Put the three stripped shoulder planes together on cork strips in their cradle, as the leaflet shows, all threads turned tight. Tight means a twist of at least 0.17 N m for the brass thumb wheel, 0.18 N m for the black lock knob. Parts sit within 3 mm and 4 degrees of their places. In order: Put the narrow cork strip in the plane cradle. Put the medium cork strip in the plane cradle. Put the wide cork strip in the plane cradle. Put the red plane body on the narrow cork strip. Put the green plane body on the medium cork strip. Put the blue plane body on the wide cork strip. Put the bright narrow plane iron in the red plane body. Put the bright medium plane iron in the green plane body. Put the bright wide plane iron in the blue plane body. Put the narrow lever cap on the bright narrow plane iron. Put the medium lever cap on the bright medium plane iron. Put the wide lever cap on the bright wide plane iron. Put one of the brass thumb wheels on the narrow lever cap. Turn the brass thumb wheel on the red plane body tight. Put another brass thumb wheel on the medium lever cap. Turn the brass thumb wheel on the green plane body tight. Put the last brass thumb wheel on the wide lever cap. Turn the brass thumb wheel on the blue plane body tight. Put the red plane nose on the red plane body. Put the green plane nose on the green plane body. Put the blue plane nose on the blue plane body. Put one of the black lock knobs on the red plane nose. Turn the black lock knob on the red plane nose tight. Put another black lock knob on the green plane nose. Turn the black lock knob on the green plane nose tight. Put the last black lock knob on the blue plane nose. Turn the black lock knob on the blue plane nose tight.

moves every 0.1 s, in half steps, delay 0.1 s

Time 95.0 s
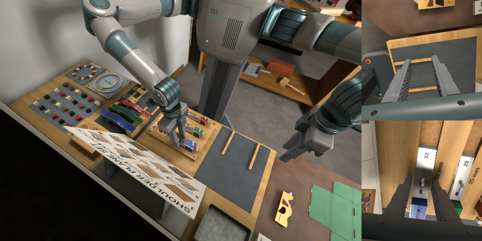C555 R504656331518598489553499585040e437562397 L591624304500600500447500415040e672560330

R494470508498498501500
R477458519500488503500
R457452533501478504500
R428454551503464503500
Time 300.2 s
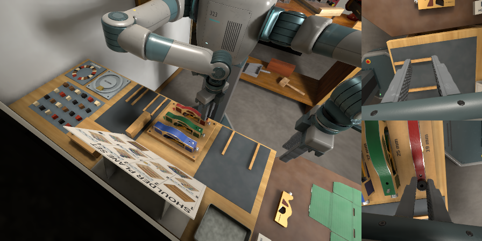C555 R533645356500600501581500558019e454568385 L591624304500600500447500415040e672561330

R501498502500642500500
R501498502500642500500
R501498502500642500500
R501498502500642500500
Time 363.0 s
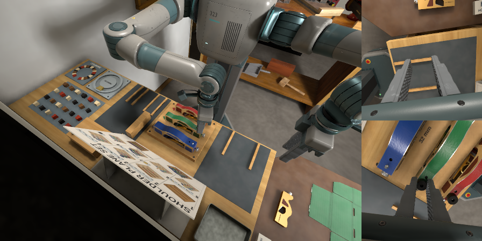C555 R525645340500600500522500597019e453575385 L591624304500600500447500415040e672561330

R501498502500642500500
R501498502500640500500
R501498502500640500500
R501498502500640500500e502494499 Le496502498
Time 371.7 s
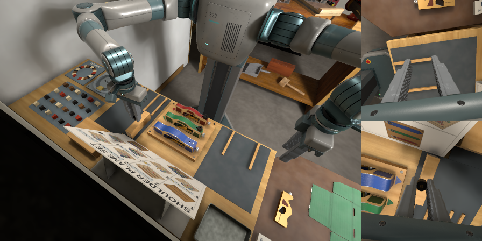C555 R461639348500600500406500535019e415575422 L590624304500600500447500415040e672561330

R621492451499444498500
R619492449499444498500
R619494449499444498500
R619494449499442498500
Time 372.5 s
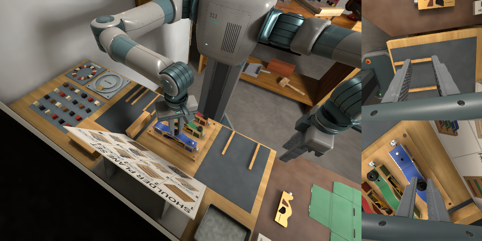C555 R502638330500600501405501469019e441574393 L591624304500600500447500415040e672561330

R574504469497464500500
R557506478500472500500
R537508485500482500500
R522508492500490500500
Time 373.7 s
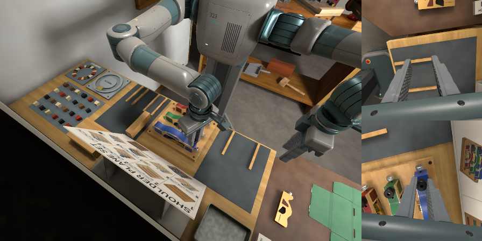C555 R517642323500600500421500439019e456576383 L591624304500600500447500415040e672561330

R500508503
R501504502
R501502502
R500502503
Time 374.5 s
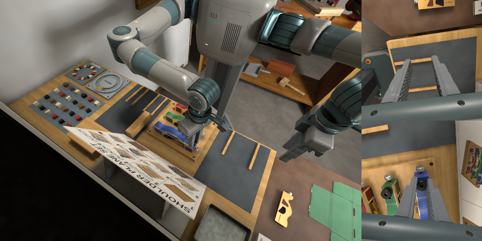C555 R517644323500600500423500436019e456578383 L591624304500600500447500415040e672561330

R500500503500546500500
R500500503500592500500
R500500503500628500500
R500500503500638500500
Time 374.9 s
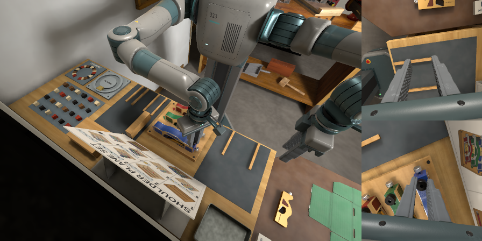C555 R517644323500600500407500463019e456578383 L591624304500600500447500415040e672561330

R500500503500640500500
R500500503500642500500
R500500503499642498500
R500500503499640498500
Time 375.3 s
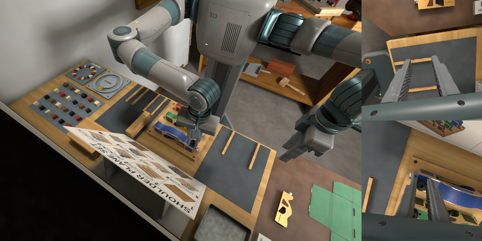C555 R517644323500600500410500544019e456578383 L590624304500600500447500415040e671561330

R501500504499640498500
R501500504500640500500
R503500503500642500500
R503500503499640498500
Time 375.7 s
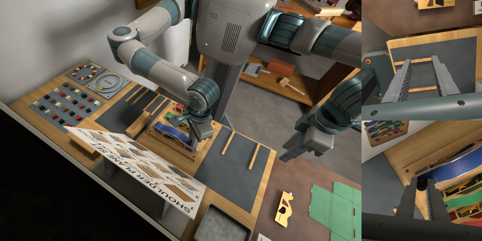C555 R517644323500600500472500596019e456578383 L590624304500600500447500415040e672561330

R503500503499640498500
R501500502499640498500
R501500502500642500500
R501500502500642500500
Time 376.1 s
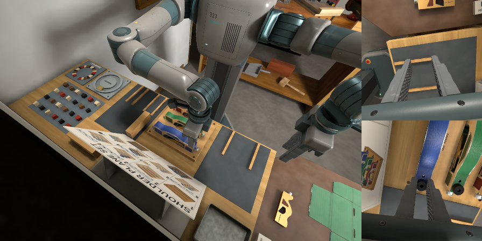C555 R517644324500600500553500585019e456579383 L591624304500600500447500415040e672561330

R503500500499640498500
R503500500499640498500
R503500500500640500500
R501500502500642500500
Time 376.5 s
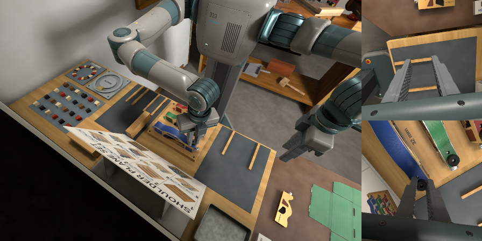C555 R517644324500600500598500517019e456579383 L591624304500600500447500415040e672561330

R501500502498642501500
R500500500498640501500
R500500500500640500500
R500500500500640500500
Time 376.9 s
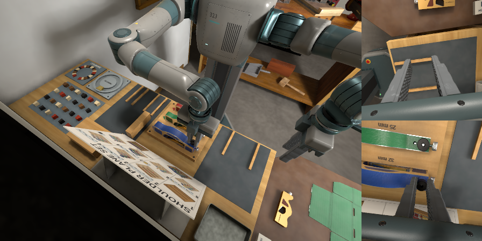C555 R517644324500600500579500438019e456579383 L591624304500600500447500415040e672561330

R500500500500642500500
R500500500498642501500
R498500501500642500500
R498500501500632500500
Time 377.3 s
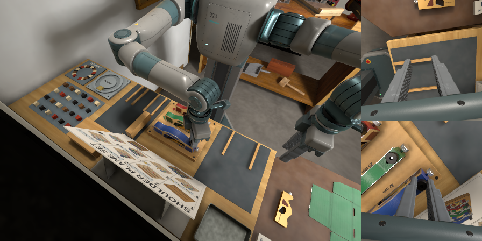C555 R517644323500600500507500400019e456580383 L591624304500600500447500415040e672561330

R500500503500594500500
hold
R500500503500516500500
hold
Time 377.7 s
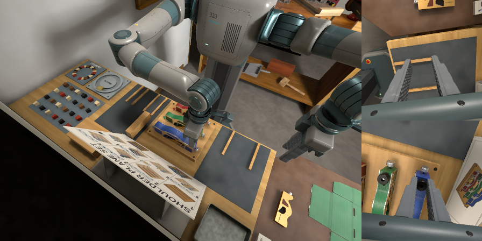C555 R517644323500600500457500410019e456581383 L591624304500600500447500415040e672561330

hold
R500500503500500500510
hold
hold
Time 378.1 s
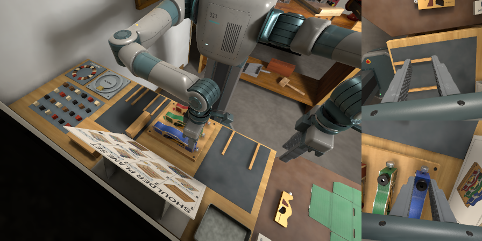C555 R517645323500600500456500410029e456581383 L591624304500600500447500415040e672561330

hold
R498496504500492500500
R500496503500452500500
R500496503500408500500
R500498503500374500500
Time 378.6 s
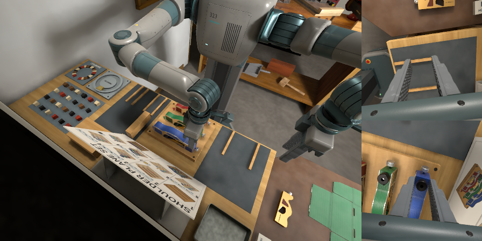C555 R517644323500600500463500407029e456581383 L591624304500600500447500415040e672561330

R500498503499362498500
R498498504499358498500
R498498504499358498500
R500498503498358501500
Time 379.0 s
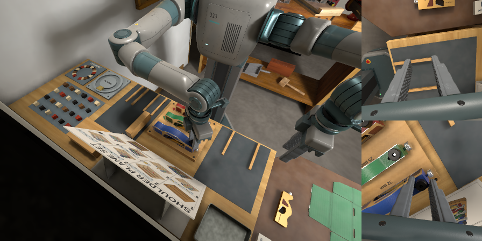C555 R517644323500600500538500408029e456580383 L591624304500600500447500415040e672561330

R500498503498358501500
R501498502500358500500
R500498503500358500500
R500498503500358500500
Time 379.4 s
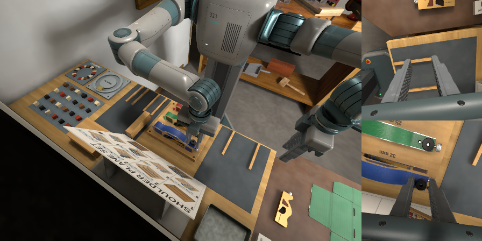C555 R517644323500600500595500467029e456579383 L591624304500600500447500415040e672561330

R498498504499358498500
R498498504500358500500
R498498504500358500500
R500498503500358500500
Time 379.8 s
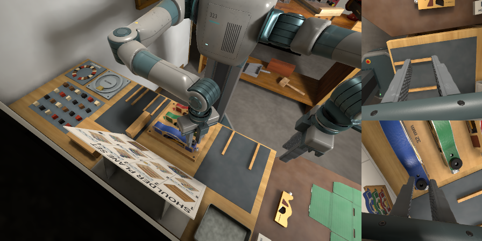C555 R517645323500600500587500549029e456579383 L591624304500600500447500415040e672561330

R500498503500358500500
R500498503500358500500
R500498503500358500500
R500498503500358500500
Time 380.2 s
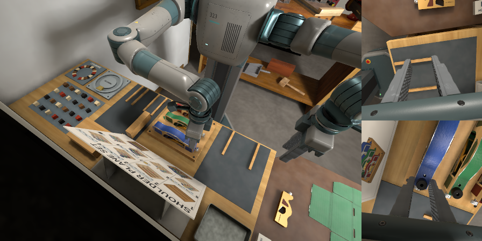C555 R517645323500600500521500598029e456578383 L591624304500600500447500415040e672561330

R500498503500358500500
R500498503500358500500
R500498503500358500500
R498498501500360500500
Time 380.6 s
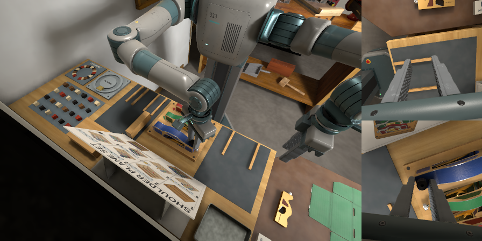C555 R517645323500600500440500580029e456578383 L591624304500600500447500415040e672561330

R498498501500360500500
R500496503500358500500
R500496503500366500500
R500498503500404500500
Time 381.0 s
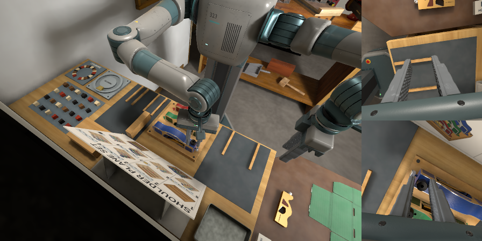C555 R517645323500600500400500509029e456578383 L591624304500600500447500415040e672561330

hold
hold
hold
hold
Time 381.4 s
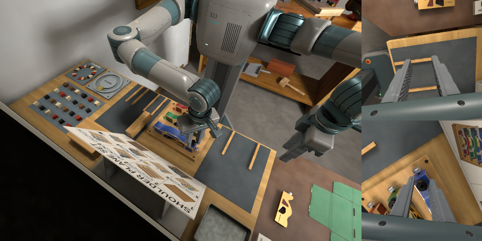C555 R517645323500600500405500468029e456577383 L591624304500600500447500415040e672561330

R498498504500500500471
hold
hold
hold
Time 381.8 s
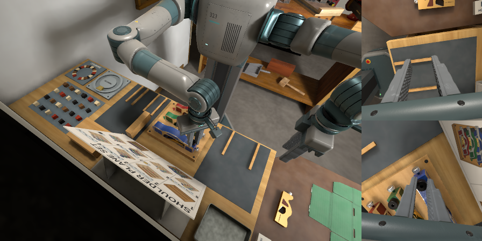C555 R517645323500600500405500468019e456577383 L591624304500600500447500415040e672561330

R501496504500508500500
R500498503500546500500
R500498503500592500500
R500498503500626500500
R501498504498638501500
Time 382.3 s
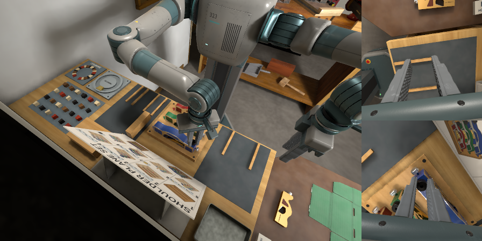C555 R517645323500600500401500490019e456578383 L590624304500600500447500415040e672561330

R501498504500640500500
R501498504500642500500
R501498504500642500500
R501498504500642500500
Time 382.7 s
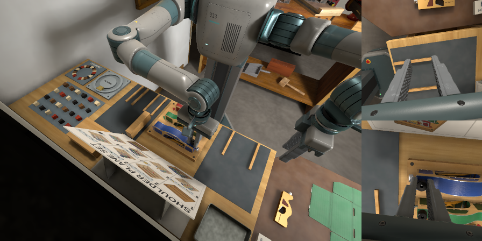C555 R517645323500600500425500566019e456578383 L590624304500600500447500415040e672561330

R503498503500642500500
R503498503500642500500
R501498502500642500500
R501498502500642500500
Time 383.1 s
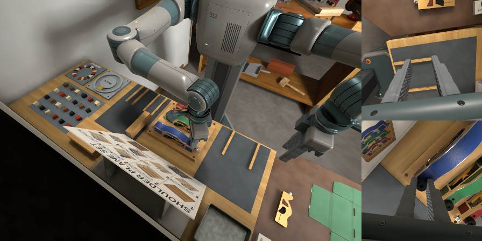C555 R517645324500600500500500600019e456578383 L590624304500600500447500415040e672561330

R501498502500642500500
R503498500500642500500
R503498500500642500500
R503498500500642500500
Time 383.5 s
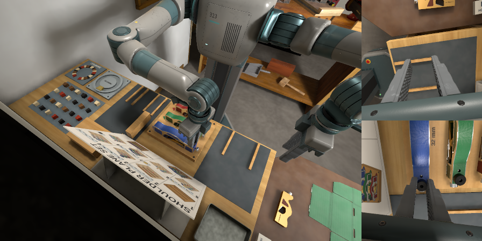C555 R517645324500600500575500566019e456578383 L591624304500600500447500415040e672561330

R502498499500642500500e503514500
R500498500500642500500
R500498500500642500500
R500498500498642501500
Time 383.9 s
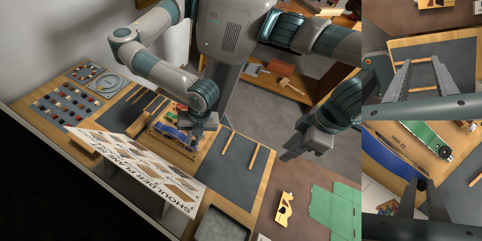C555 R517645324500600501599500488019e456580383 L591624304500600500447500415040e672561330

R500498500498642501500
R500498500498642501500
R500498500500642500500
R498498501500642500500
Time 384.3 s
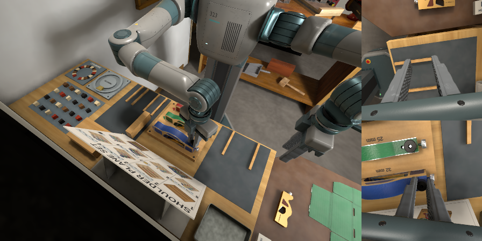C555 R517645324500600500557500418019e456580383 L591624304500600500447500415040e672560330

R498498501500642500500
R498498501500634500500
R498498501500596500500
hold
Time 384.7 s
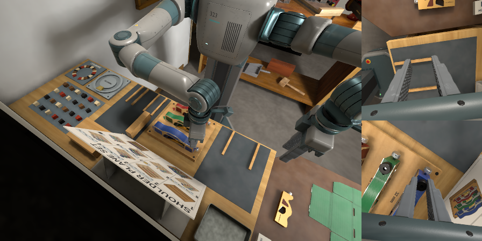C555 R517645323500600500477500403019e456581383 L591624304500600500447500415040e672560330

hold
hold
hold
R500498503500500500510
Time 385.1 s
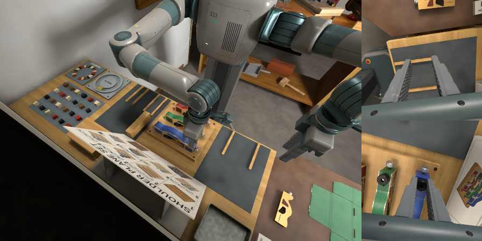C555 R517645323500600500456500410019e456582383 L591624304500600500447500415040e672560330

hold
hold
hold
R498496504498492501500
R498496504497454500500
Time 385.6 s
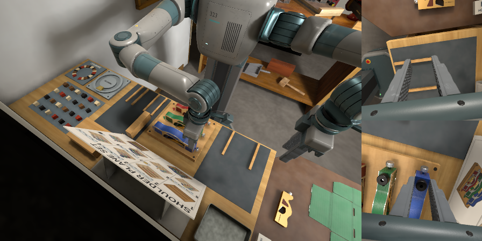C555 R517645323500600500456500410029e456582383 L591624304500600500447500415040e672560330

R498498504499408498500
R500498503500376500500
R500498503500362500500
R501498502500358500500
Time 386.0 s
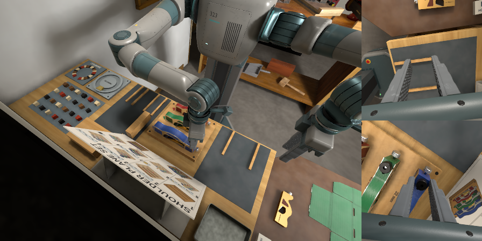C555 R517645323500600500497500400029e456581383 L591624304500600500447500415040e672560330

R500498503500358500500
R500498503500358500500
R500498503500358500500
R500498503499358498500
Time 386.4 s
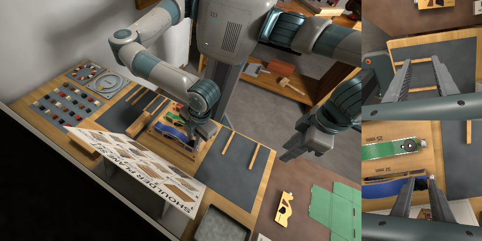C555 R517645323500600500573500431029e456580383 L591624304500600500447500415040e672560330

R500498503499358498500
R498498504499358498500
R498498504500358500500
R500498503500358500500
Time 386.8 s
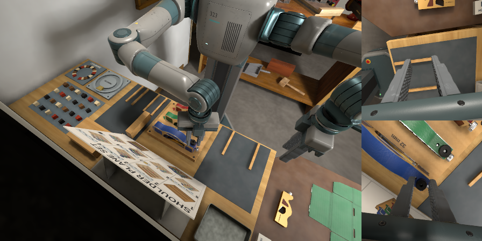C555 R517645323500600500600500509029e456579383 L591624304500600500447500415040e672560330

R500498503500358500500
R500498503500358500500
R500498503499358498500
R500498503499358498500
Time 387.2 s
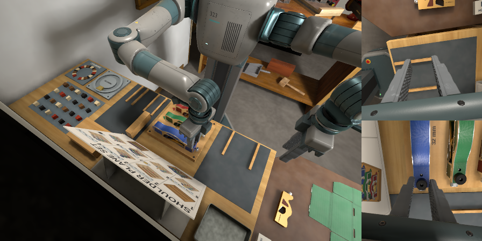C555 R517645323500600500559500581029e456578383 L591624304500600500447500415040e672560330

R498498504500360500500
R498498504500358500500
R500498503500358500500
R500498503500358500500
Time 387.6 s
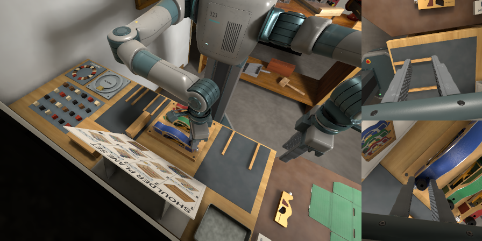C555 R517645323500600500479500598029e456578383 L591624304500600500447500415040e672560330

R500496503500358500500
R500496503500358500500
R500498503500358500500
R500498503500358500500
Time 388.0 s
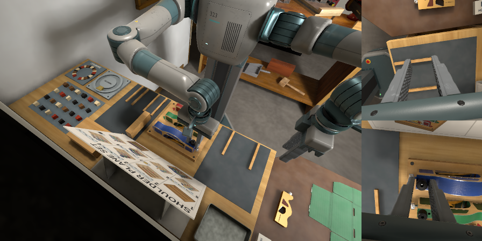C555 R517645323500600500413500549029e456577383 L591624304500600500447500415040e672560330

R500498503500366500500
R500498503499406498500
R500498503499450498500
hold
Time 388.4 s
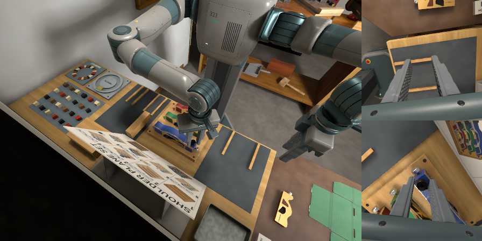C555 R517645323500600500403500474029e456577383 L591624304500600500447500415040e672560330

hold
hold
R500498503498502501471
hold
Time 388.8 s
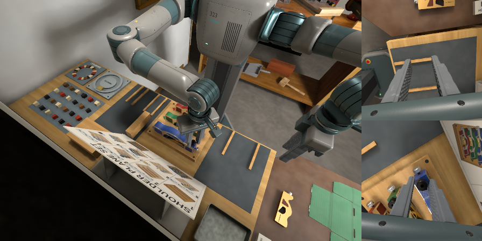C555 R517645323501600500406501467029e456577383 L591624304500600500447500415040e672560330

R500498503500500500500
hold
R500498503500508500500
R500498503500548500500
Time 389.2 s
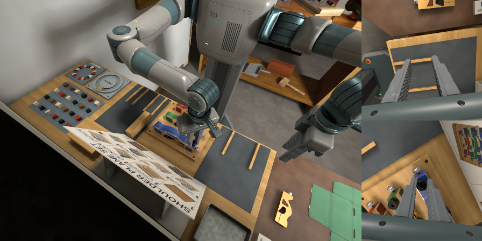C555 R517645323500600500405500467019e456577383 L591624304500600500447500415040e672560330

R500498503500592500500
R500498503500626500500
R500498503500638500500
R500498503500640500500
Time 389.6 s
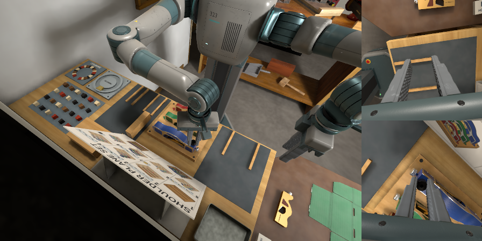C555 R517645323500600500400500510019e456577383 L591624304500600500447500415040e672560330

R500498503500642500500
R500498503500642500500
R500498503500642500500
R501498502500642500500
